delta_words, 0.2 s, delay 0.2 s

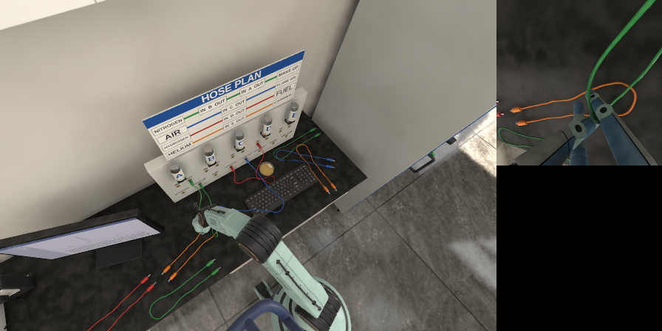R -234 1149 249, -33 94 1, 94 33 -1, 31, tips 0 34 129, 13 13 156, -16 8 155. Base. Camera 1216, 1 89 46, 100 -1 0

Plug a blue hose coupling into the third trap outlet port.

R right 24 up 66 open 1t500500500i501500500m500500500 B500500500
